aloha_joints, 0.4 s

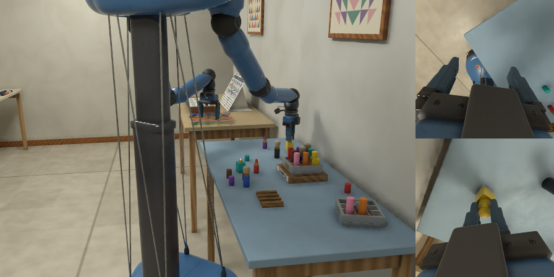R joints 8 36 46 0 -81 86, 627 -289 71, 1 0 -100, -100 7 -1, 23. L joints -10 15 95 0 -110 10, 513 139 162, 0 0 -100, 0 -100 0, 94. Torso joints 786. Base. Camera -1246 -973 625, 81 52 -27, 54 -84 -1
[-0.175, 0.262, 1.663, 0.000, -1.925, 0.176, 1.00, 0.133, 0.626, 0.795, -0.002, -1.415, 1.506, 0.25, 0.786, 0.000, 0.000, 0.000]

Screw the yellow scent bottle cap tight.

[-0.176, 0.264, 1.660, 0.000, -1.925, 0.176, 1.00, 0.133, 0.633, 0.767, -0.001, -1.398, 2.455, 0.15, 0.786, 0.000, 0.000, 0.001]
